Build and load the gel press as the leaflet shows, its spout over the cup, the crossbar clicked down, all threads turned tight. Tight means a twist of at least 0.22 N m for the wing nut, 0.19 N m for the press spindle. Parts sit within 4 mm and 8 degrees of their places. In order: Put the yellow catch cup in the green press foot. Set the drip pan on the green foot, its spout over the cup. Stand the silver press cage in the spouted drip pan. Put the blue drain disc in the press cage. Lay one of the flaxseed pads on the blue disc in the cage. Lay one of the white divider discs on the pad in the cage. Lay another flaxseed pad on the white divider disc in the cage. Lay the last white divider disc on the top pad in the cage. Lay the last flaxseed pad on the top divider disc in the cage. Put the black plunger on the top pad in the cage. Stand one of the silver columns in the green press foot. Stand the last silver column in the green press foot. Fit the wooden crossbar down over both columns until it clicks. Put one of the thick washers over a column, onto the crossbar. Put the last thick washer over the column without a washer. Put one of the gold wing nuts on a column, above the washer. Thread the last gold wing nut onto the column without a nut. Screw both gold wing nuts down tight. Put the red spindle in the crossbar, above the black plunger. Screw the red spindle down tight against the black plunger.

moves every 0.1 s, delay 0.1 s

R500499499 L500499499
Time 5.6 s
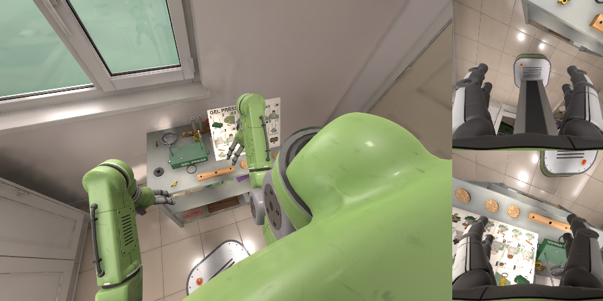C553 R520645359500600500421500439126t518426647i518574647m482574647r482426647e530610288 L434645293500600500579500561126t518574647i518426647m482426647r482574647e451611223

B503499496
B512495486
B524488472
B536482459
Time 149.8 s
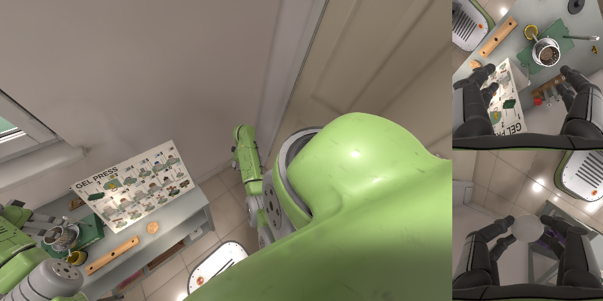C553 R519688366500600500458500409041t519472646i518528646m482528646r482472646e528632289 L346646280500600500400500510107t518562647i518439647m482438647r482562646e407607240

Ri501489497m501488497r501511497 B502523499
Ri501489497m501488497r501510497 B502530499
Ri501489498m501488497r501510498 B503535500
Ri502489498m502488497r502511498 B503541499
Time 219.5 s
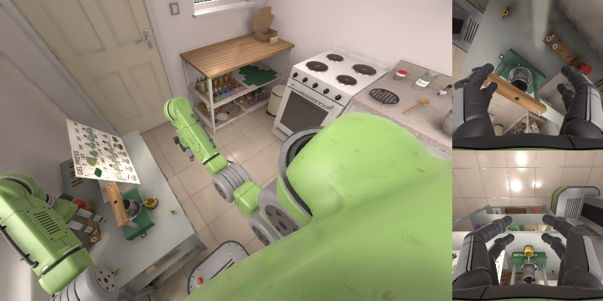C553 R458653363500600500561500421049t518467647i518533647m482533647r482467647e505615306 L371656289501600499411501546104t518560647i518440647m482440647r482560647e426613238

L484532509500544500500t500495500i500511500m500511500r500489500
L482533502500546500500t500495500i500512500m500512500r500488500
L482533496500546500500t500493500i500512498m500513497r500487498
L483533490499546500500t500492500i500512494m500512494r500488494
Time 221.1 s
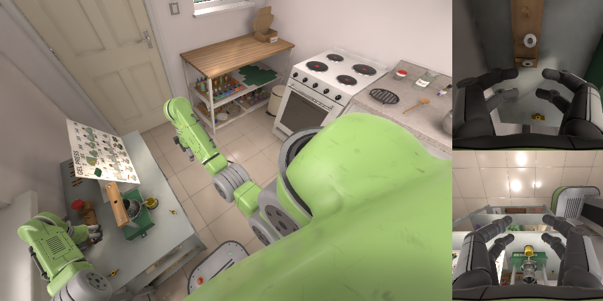C553 R459653363500600500561500421049t518467647i518533647m482533647r482467647e505615306 L352700275496600497581505559030t518526630i518481629m482480629r482519629e418621236

Lt500497500i500496501m500496501r500504501
L501500499m500497501e501507500
L499505498t500500501e499508500
L498511497r500502501e496506501
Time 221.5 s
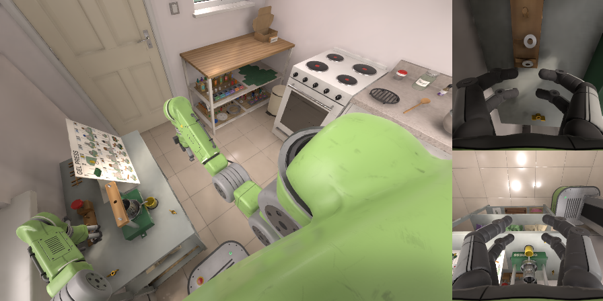C553 R459651363500600500561500421049t518467647i518533647m482533647r482467647e505614307 L352700275496600497581505559030t518523630i518477630m482477630r482523630e418621236

L498513499e495501502
L500515499
L500512500
L501509499
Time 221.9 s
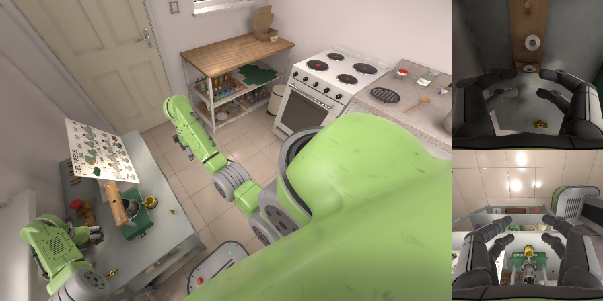C553 R459651363500600500561500421049t518467647i518533647m482533647r482467647e505614307 L351705275496600496581505559031t518524630i518477630m482477630r482523631e417622237

hold
hold
hold
hold
hold
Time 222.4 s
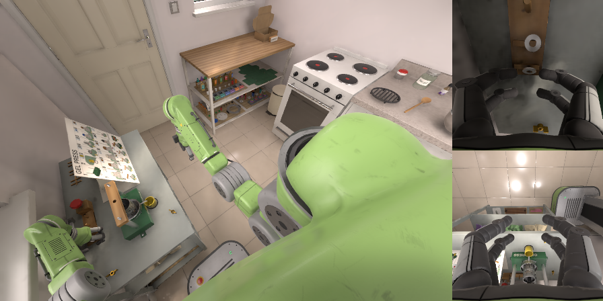C553 R459651363500600500561500421049t518467647i518533647m482533647r482467647e505614307 L351706275496600497581505559031t518524630i518477630m482477630r482523631e417622237

hold
L500499500
hold
L501499500
hold
Lt500496500i500502500m500503500r500497500
Lt500494500i500505500m500505500r500495500
Lr500495500
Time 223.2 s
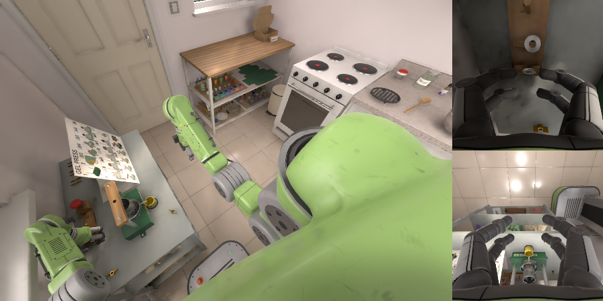C553 R459651363500600500561500421049t518467647i518533647m482533647r482467647e505614307 L351706275496600497581505559028t518522630i518478630m482478630r482522631e416622237

Lt500497500i500505500m500505500r500495500
Lt500498500i500505500m500505500r500495500
Lt500498500i500505500m500505500r500495500
Lt500497500i500505500m500505500r500495500
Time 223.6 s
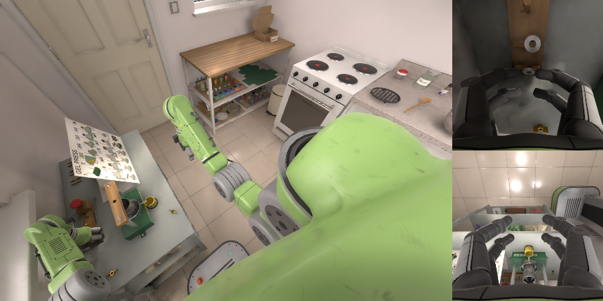C553 R459651363500600500561500421049t518467647i518533647m482533647r482467647e505614307 L351706275496600497581505559017t518517630i518484630m482484631r482516631e416622237

Lt500497500i500505500m500505500r500495500
Lt500496500i500505500m500505500r500495500
Lt500496500i500505500m500505500r500495500
Lt500496500i500505500m500505500r500495500
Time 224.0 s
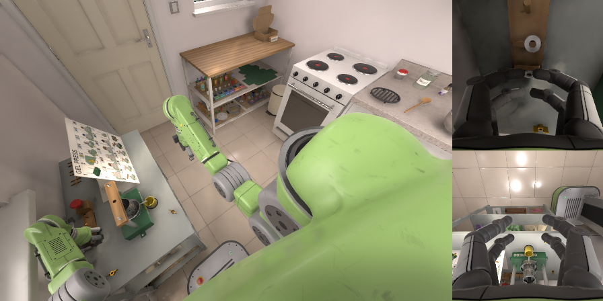C553 R459651363500600500561500421049t518467647i518533647m482533647r482467647e505614307 L351706275496600497581505559008t518513631i518489630m482490631r482510631e416622237

Lt500496500i500505500m500505500r500495500
Lt500496500i500504500m500504500r500496500
Lt500496500i500503500
Lt500495500
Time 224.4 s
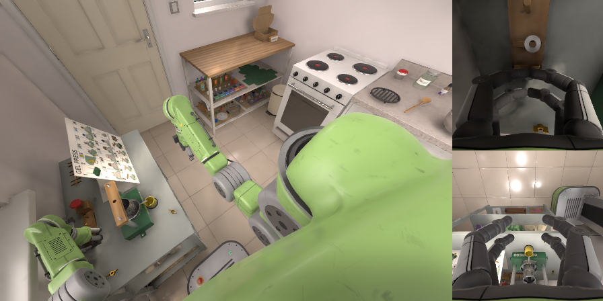C553 R459651363500600500561500421049t518467647i518533647m482533647r482467647e505614307 L351706275496600497581505559000t518508631i518494631m482493631r482507632e416622237

Lt500499499i500503499m500504498r500496498
Lt500498498i500505498m500506497r500494497
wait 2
Lt500499499i500502498m500503498r500497498
Lt500506500i500493500m500494499r500506499
Lt500513500i500484500m500485499r500515499
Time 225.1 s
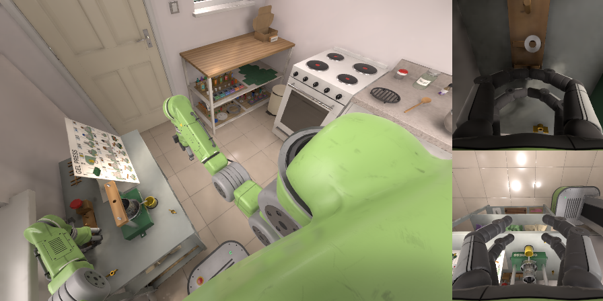C553 R459651363500600500561500421049t518467647i518533647m482533647r482467647e505614307 L351706275496600497581505559000t518508631i518495631m482494631r482506632e416622237

Lt500515501i500482500m500483499r500517499
Lm500487500r500513500
Lr500506500
hold
